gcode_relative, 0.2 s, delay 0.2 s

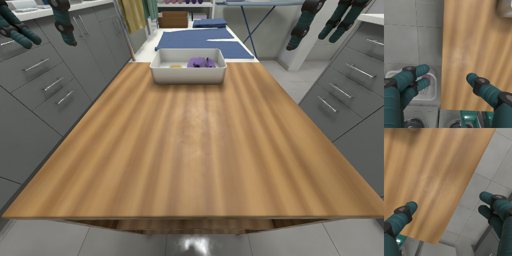R 491 -242 165, 5 0 -100, 44 -90 2, 95, tips 0 -57 146, 12 56 146, -12 56 147. L 472 269 170, 1 0 -100, 1 -100 0, 56, tips 0 37 145, 12 -36 146, -12 -36 147. Base. Head 0 48. Camera 187 0 232, 67 0 -74, 0 -100 0

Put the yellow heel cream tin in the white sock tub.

M2
